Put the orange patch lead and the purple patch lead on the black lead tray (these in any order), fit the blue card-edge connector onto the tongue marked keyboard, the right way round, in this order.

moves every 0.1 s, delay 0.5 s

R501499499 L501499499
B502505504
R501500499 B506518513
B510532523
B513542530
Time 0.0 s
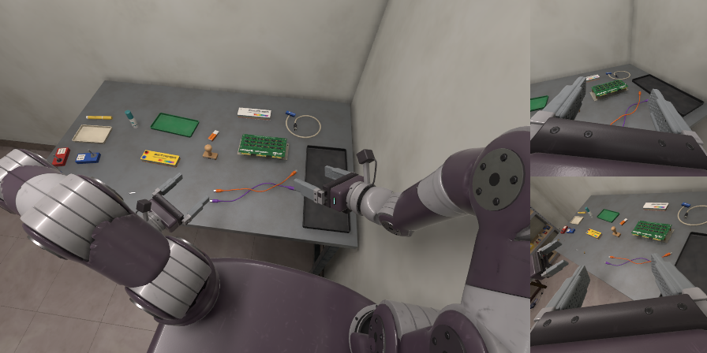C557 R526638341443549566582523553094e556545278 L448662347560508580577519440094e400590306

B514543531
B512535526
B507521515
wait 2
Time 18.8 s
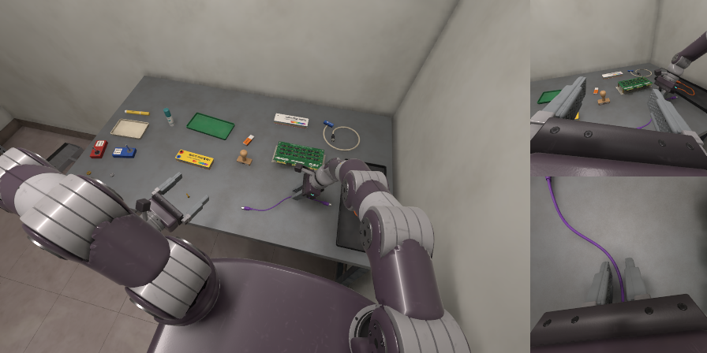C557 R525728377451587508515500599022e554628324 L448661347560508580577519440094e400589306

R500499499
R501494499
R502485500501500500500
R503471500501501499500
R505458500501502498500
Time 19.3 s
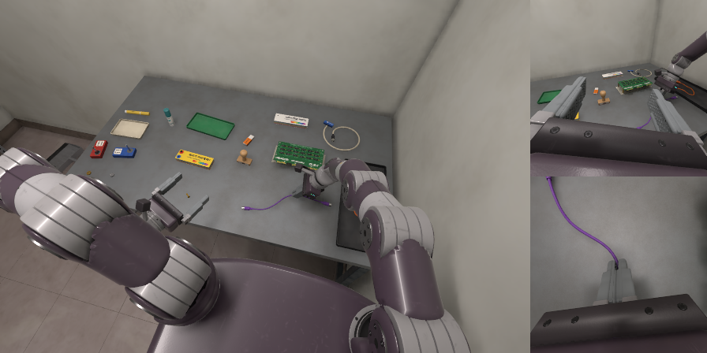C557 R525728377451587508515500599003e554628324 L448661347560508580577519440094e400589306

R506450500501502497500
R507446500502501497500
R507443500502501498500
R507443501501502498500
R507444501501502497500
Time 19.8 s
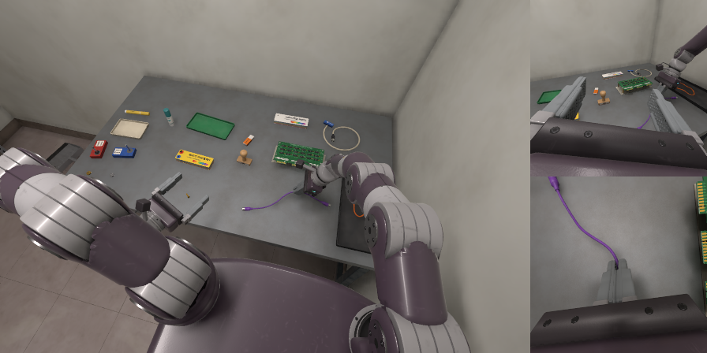C557 R526720378452587510516498599003e554621324 L448661347560508580577519440094e400589306

R507444501501502497500
R511444502502503497500
R518448504503503496500
R532459507504505494500
R545472510505506493500
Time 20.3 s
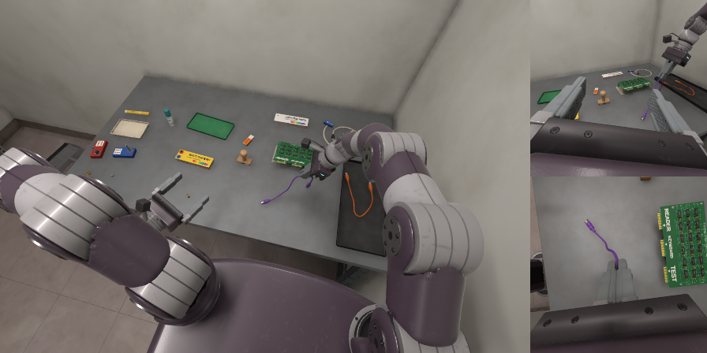C557 R530691379456589515520493598003e555593321 L448661347560507580577519440094e400589306

R554485513506507492500
R557495514507508491500
R558499514508508491500
R558500513508508491500
R559501512507508490500
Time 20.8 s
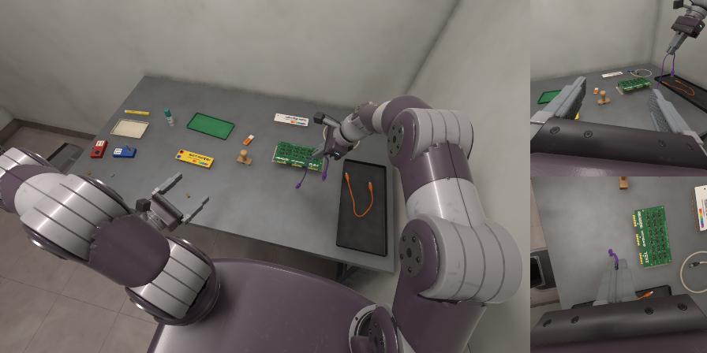C557 R540666382465591524526485595003e557572313 L448661347560507580577519440094e400589306

R559501513507508490500
R555500513507507491500
R549500511507507492500
R536500507505505494500
R523499504503503496500
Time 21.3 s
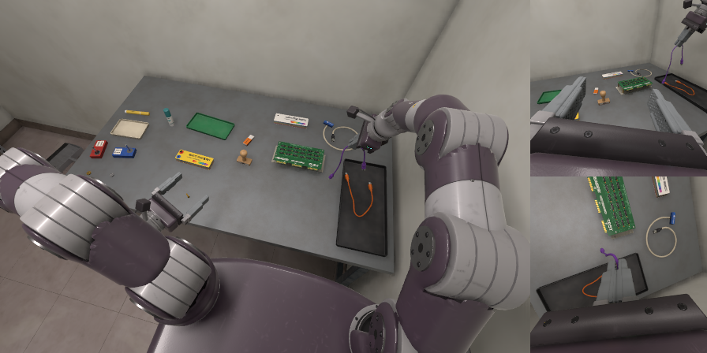C557 R570664390483590539536469588003e566572312 L448661347560508580577519440094e400589306

R512498502
hold
hold
hold
hold
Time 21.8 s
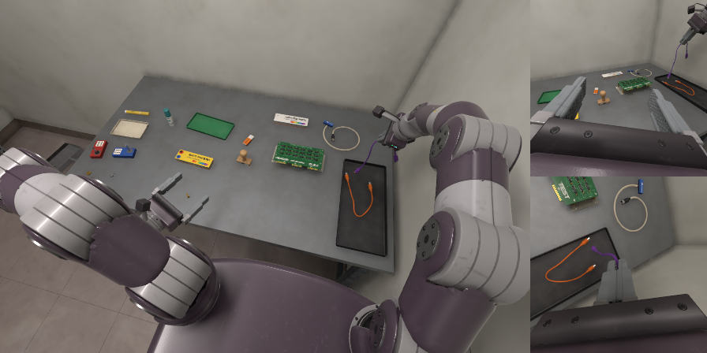C557 R593665396499587549540456580003e574576312 L448661347560508580577519440094e400589306

hold
hold
hold
hold
hold
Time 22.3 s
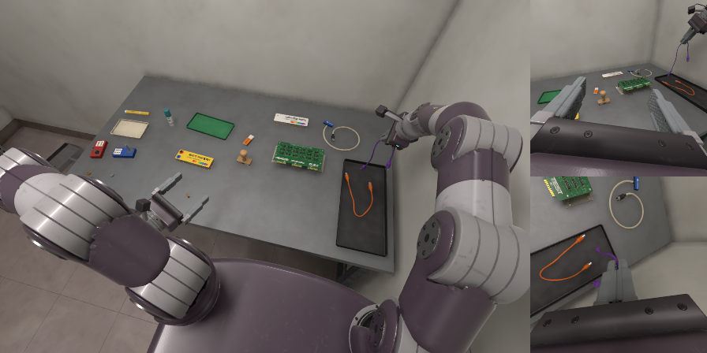C557 R595665397500587550540455580003e576577313 L448661347560508580577519440094e400589306

hold
hold
hold
hold
hold
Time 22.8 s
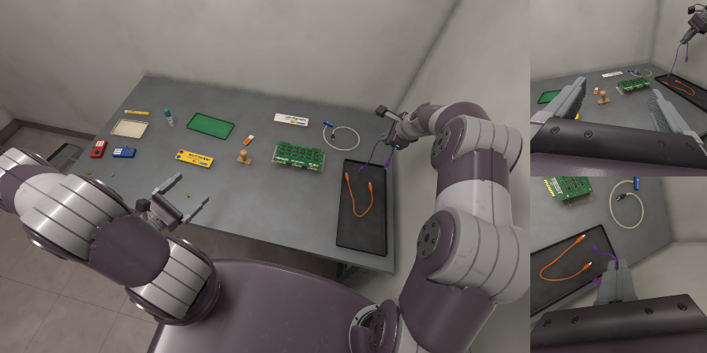C557 R595665397500587550540455580003e576577313 L448661347560508580577519440094e400589306

hold
hold
hold
hold
hold
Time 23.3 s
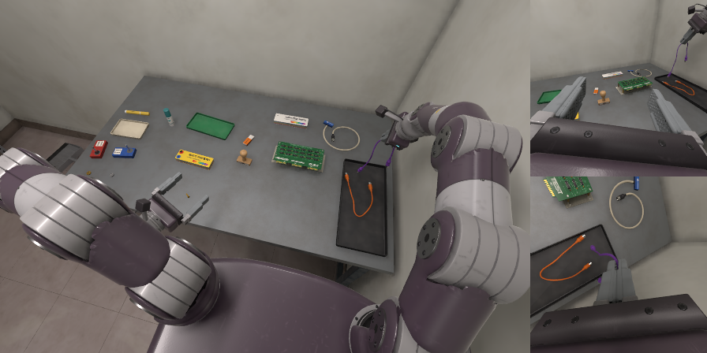C557 R595665397500587550540455580003e576577313 L448661347560508580577519440094e400589306

hold
hold
R500500497
R499504493
R497509488499501501500
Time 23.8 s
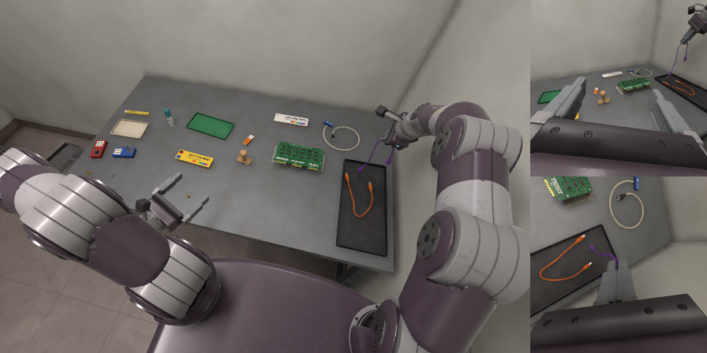C557 R595665397500587550540455580003e576577313 L448661347560508580577519440094e400589306

R494517479498501502500
R492526470497501503500
R490532464497500504500
R489534462496500504500
R489535462496501504500
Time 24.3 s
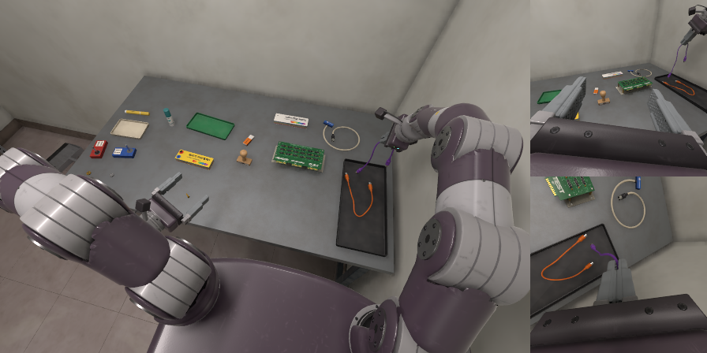C557 R595666395500587549540455580003e575577312 L448661347560508580577519440094e400589306

R488536464496501504500
R486537466496501504500
R484537467496501504500
R483538468496501504500
R483538469496501504500
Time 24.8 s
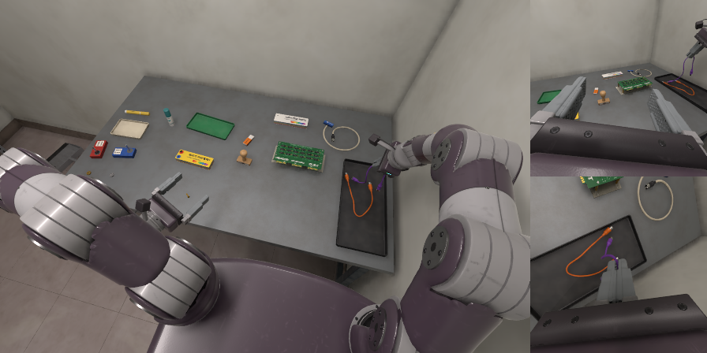C557 R590682379496589544544462581003e575579308 L448661347560508580577519440094e400589306

R483538469496501504500
R483538469497501504500
R484536471498501504500
R485533473498501504500
R489525479498501503500
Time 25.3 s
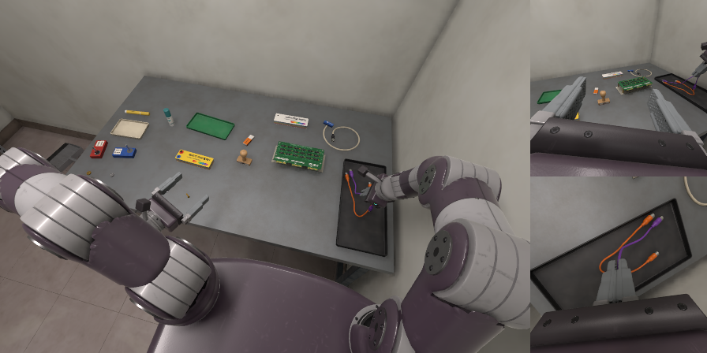C557 R582702362490592538548471583003e574590304 L448661347560508580577519440094e400589306

R493515487498501502517
R497506494
hold
hold
hold
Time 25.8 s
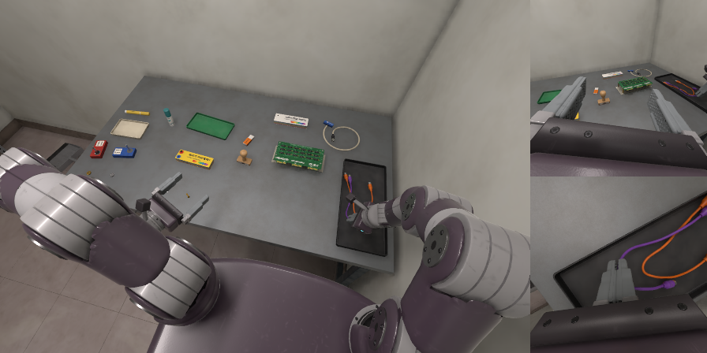C557 R574720348484593533551479583003e572605299 L448661347560508580577519440094e400589306

hold
hold
hold
hold
hold
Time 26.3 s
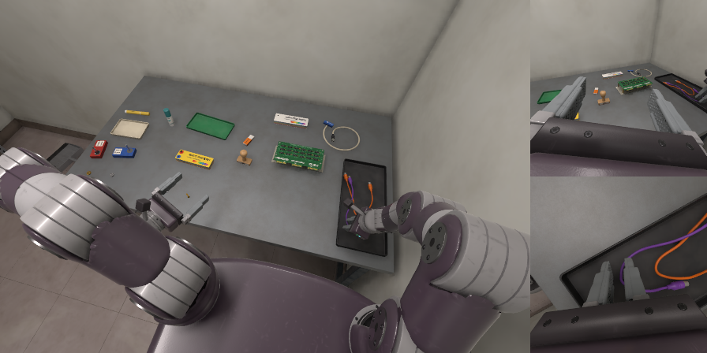C557 R572724345483593532552481583020e572608298 L448661347560508580577519440094e400589306

hold
hold
hold
hold
hold
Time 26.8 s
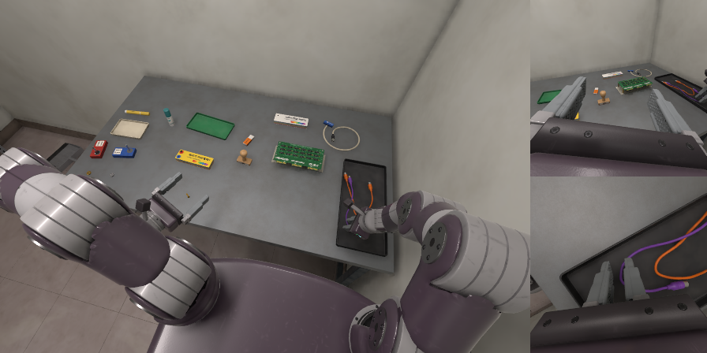C557 R572724345483593532552481583020e572608298 L448661347560508580577519440094e400589306

hold
hold
hold
hold
hold
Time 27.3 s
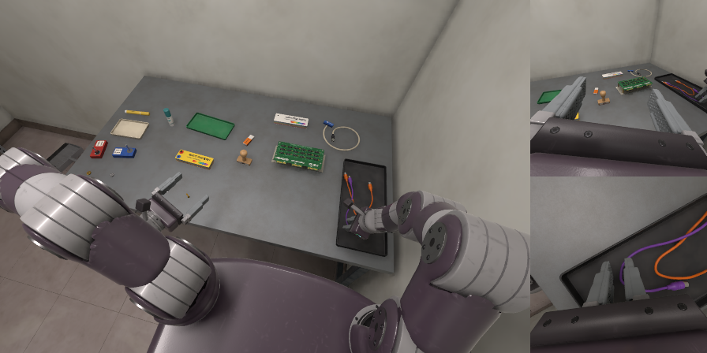C557 R572724345483593532552481583020e572608298 L448661347560508580577519440094e400589306

hold
hold
R500493499
R500485499
R501474500500503501500
R501467502500507501540
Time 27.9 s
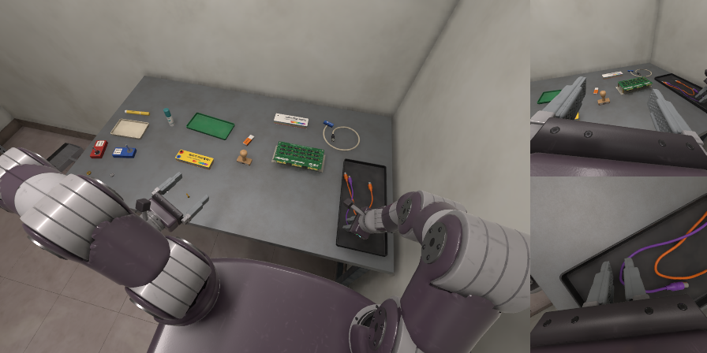C557 R572724345483593532552481583020e572608298 L448661347560508580577519440094e400589306

R501469505500512502540
R500475507500516503540
R500482508500518504532
R501486508500519503500
R501488508500519503500
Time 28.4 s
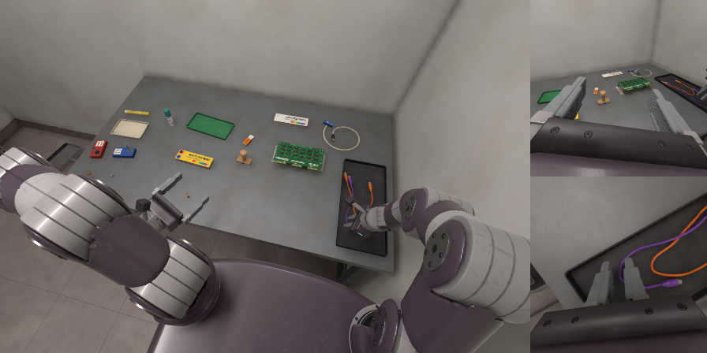C557 R572718345483593532553481583020e571602297 L448661347560508580577519440094e400589306

R501490507500519503500
R501491507500519503500
R501491507500518503500
R501492507500518503500
R501492507500518503500
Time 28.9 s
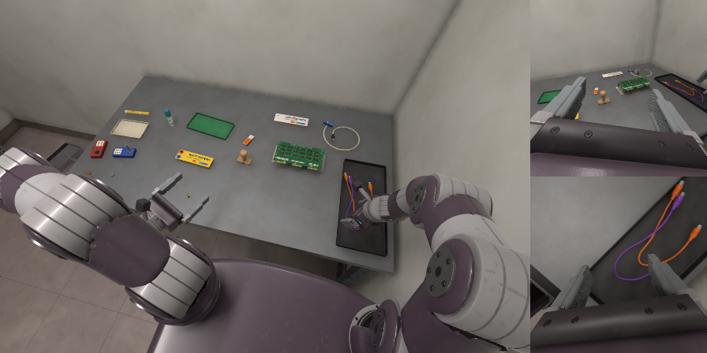C557 R573706349489593536575484564084e569591297 L448661347560508580577519440094e400589306

R501492506500519504500
R501492506500519503500
R501491507500519503500
R501491507500518503500
R501491506500518503500
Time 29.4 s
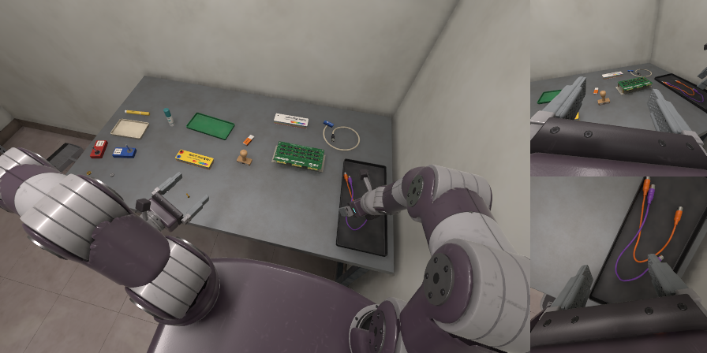C557 R573701353497592538594489534084e566587298 L448661347560508580577519440094e400589306

R501492506500518503500
R501493505500515502500
R501494504500511502500
R501496501500506501500
hold
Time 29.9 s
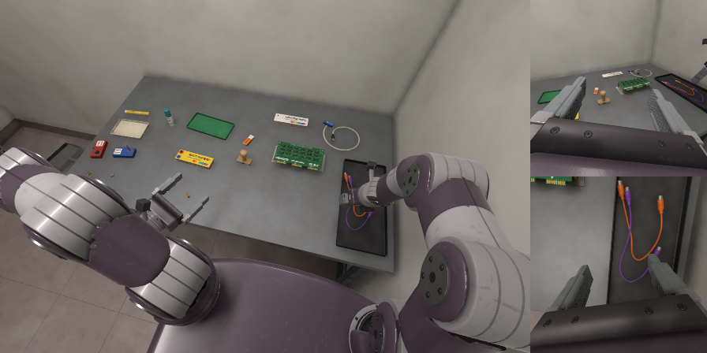C557 R573697356503592538600495503084e564583301 L448661347560508580577519440094e400589306

R501499499
R501499499501500500500
hold
hold
B501500501
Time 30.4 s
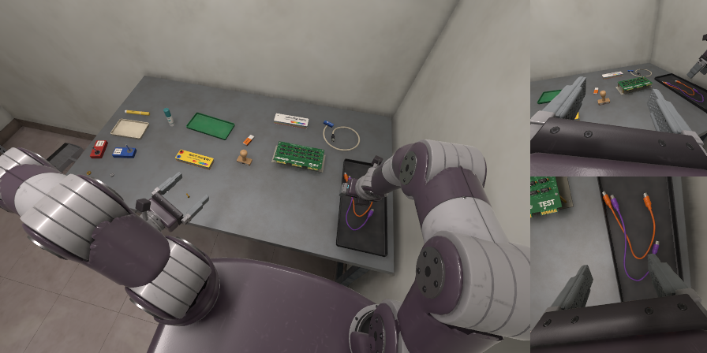C557 R573694359509593536597500476084e562580305 L448661347560508580577519440094e400589306

B507500506
B517499517
B530498529
B542497540
B551498549
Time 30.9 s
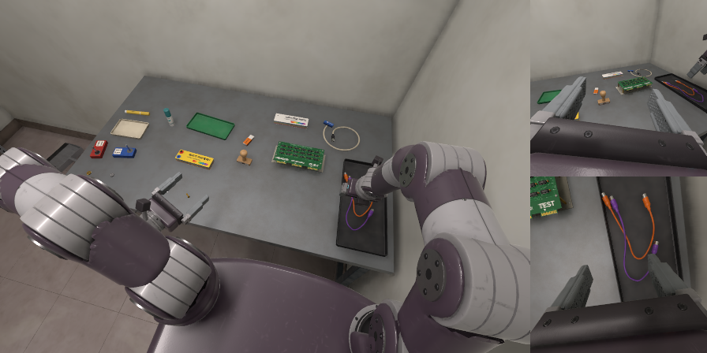C557 R573694360510593537597500475084e562580304 L448661347560508580577519440094e400589306

B557498556
B561498559
R499499499 B562498560
B559498557
B555497553
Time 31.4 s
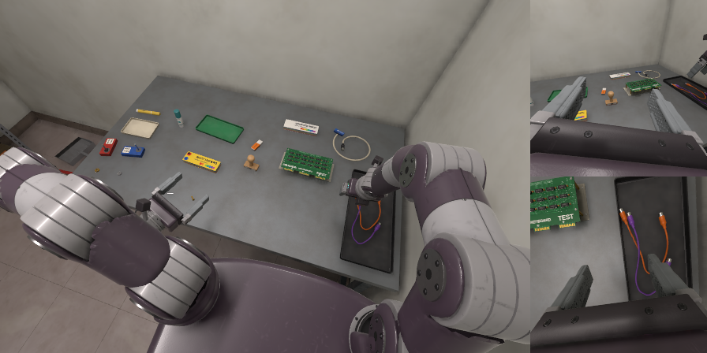C557 R573693361510592537597500475084e563580306 L448660348560507580578519440094e401589308

B546497545
B537498536
B524499524
B512499511
hold
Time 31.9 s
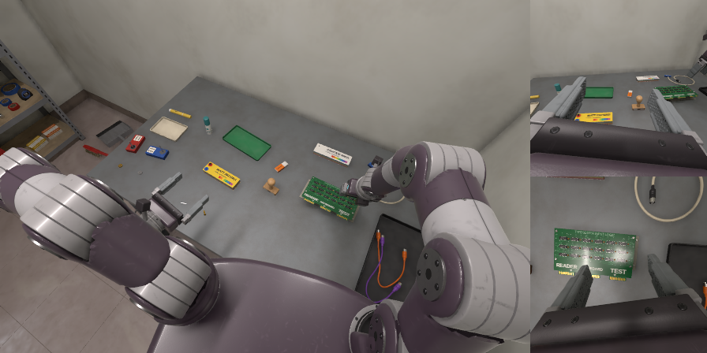C557 R573694359510593536597500475084e562580304 L448661347560508580577519440094e400589306

hold
hold
hold
hold
hold
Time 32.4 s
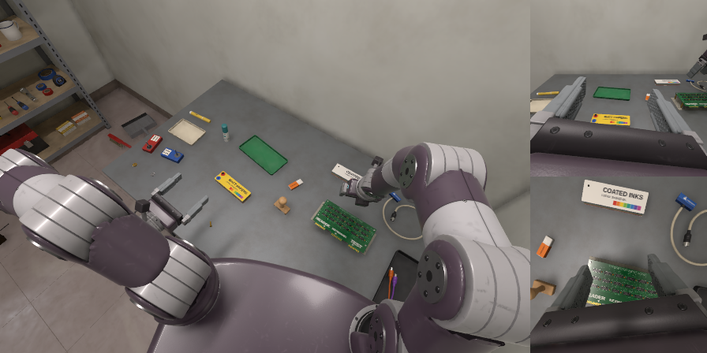C557 R573694358510593536597500475084e561580301 L447661346560508580577519440094e399589303

hold
hold
R506501500500502500500
R512504503499505501500
R521507506499510501500
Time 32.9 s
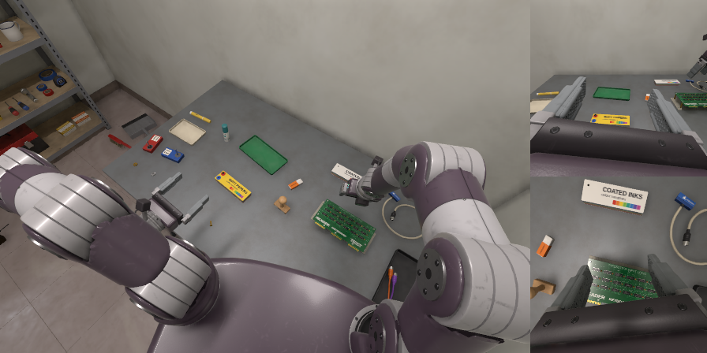C557 R573694359510593536597500475084e562580304 L448661347560508580577519440094e400589306

R529509508499514501500
R534510509498515501500
R536510510498516502500
R537511511498517502500
R537511511498517501500
